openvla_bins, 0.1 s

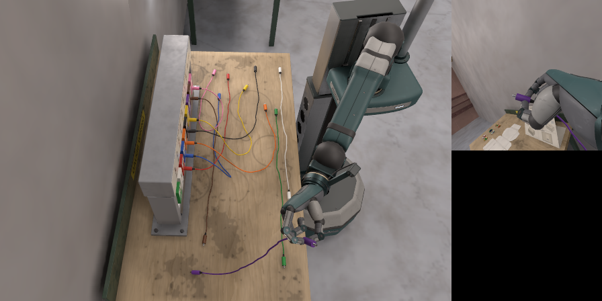R 166 198 790, 10 93 -36, -94 -3 -34, 2, tips 18 35 106, 18 60 107, 7 45 62. Base. Camera 1340, 0 -54 -84

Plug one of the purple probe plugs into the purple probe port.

129 128 128 128 128 128 0 128 128 128 128 128 128 128 128 128 128 128 128
